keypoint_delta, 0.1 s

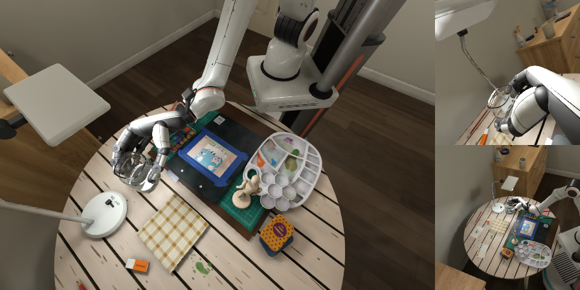R -218 440 174, -24 38 -90, -97 0 26, 73, tips 22 20 177, 29 113 178, 6 114 178, -18 114 173, -39 111 155. Camera 596, 0 86 50, 100 0 0

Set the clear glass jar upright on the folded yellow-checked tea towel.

R516502459513501507537501482t503539492i499479497m500488498r501495499l500500500
